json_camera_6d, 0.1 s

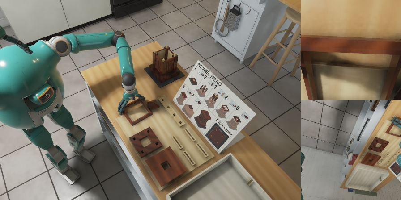R -515 -144 893, 22 69 68, 57 -66 48, 126, tips 0 -75 146, 12 74 147, -12 74 147. L -111 33 1440, 1 60 80, 83 -45 33, 126, tips 0 83 141, 12 -82 142, -12 -82 142. Base. Camera 1194, 0 -60 -80
{"right": {"position": [-0.515, -0.144, 0.893], "rotation": [-0.788, -0.285, 0.545, 0.574, -0.661, 0.484], "gripper": 0.126, "thumb": [0.000, -0.075, 0.146], "index": [0.012, 0.074, 0.147], "middle": [-0.012, 0.074, 0.147]}, "left": {"position": [-0.111, 0.033, 1.440], "rotation": [-0.560, -0.659, 0.501, 0.828, -0.454, 0.329], "gripper": 0.126, "thumb": [0.000, 0.083, 0.141], "index": [0.012, -0.082, 0.142], "middle": [-0.012, -0.082, 0.142]}, "base": [0.000, 0.000, 0.000]}

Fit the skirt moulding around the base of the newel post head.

{"right": {"position": [-0.515, -0.144, 0.893], "rotation": [-0.788, -0.285, 0.545, 0.574, -0.661, 0.484], "gripper": 0.126, "thumb": [0.000, -0.075, 0.146], "index": [0.012, 0.074, 0.147], "middle": [-0.012, 0.074, 0.147]}, "left": {"position": [-0.112, 0.034, 1.442], "rotation": [-0.560, -0.659, 0.502, 0.828, -0.453, 0.329], "gripper": 0.126, "thumb": [0.000, 0.084, 0.141], "index": [0.012, -0.082, 0.142], "middle": [-0.012, -0.083, 0.141]}, "base": [0.000, 0.000, 0.000]}
